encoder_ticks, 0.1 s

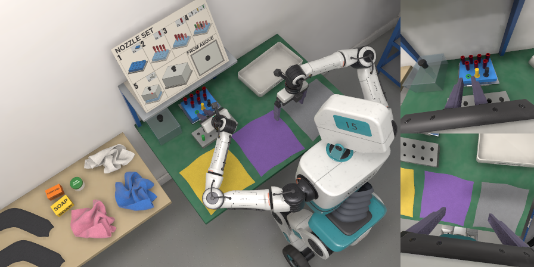R joints 128 16 -92 92 -53 97 -103, 371 -24 175, 0 0 -100, 0 -100 0, 128. L joints 81 55 -67 109 51 -75 52, 630 268 100, 77 0 -64, 0 -100 0, 24. Torso joints 196. Base. Camera -244 720 1763, 42 -20 -88, -58 -81 -9
3501,2235,1000,3094,1441,3152,878,128,2971,2672,1290,3284,2625,1193,2642,24,196,0,0,2048

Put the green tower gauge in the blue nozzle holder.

3501,2234,1000,3094,1440,3152,878,128,2967,2759,1297,3354,2660,1206,2638,24,195,0,0,2048
